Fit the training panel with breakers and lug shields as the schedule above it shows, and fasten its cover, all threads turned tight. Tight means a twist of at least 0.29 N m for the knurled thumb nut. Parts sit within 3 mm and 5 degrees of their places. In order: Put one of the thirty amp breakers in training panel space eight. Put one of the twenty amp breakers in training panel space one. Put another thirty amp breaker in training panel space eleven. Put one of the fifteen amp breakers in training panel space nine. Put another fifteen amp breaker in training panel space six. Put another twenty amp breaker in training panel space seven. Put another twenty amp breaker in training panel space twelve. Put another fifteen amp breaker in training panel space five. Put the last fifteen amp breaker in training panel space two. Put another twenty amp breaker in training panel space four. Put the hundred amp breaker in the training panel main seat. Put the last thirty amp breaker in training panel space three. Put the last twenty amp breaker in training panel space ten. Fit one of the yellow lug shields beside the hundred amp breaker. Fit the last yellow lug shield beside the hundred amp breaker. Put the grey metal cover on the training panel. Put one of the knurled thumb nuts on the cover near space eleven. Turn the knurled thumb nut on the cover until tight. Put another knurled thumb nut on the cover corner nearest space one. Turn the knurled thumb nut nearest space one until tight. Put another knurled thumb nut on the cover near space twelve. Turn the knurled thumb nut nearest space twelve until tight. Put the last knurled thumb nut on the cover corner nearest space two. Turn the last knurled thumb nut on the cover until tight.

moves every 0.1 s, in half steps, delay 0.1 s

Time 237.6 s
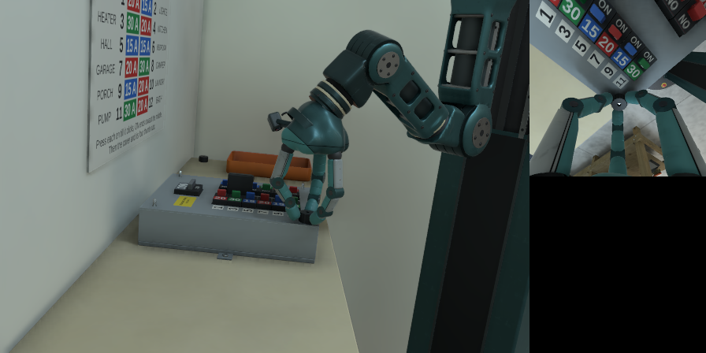C513 R522554439500600500598500518020t500483653i518510653m485509652e589522478

R502500501500508500500t500529482i466480474m532482474
R503500499500544500500t500531480i464479470m535480470
R503498499500582500500t500533477i461477466m538478465
R503498499500602500500t500536473i458476460m541476459
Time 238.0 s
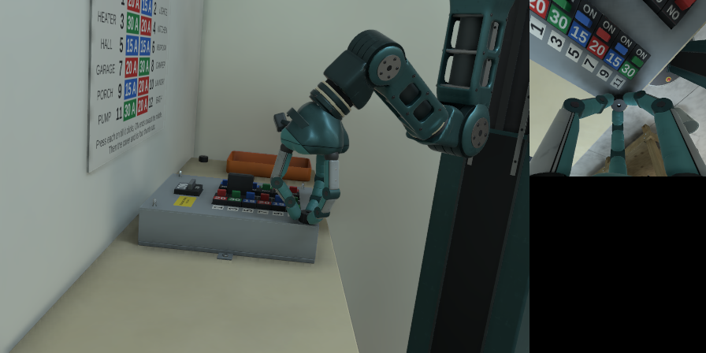C513 R522554439500600500599500487017t500485652i516509652m486508652e586522476

R501498498500600500500
R502498497500564500500t500536474i459476461
R502498497500524500500t500535474
hold
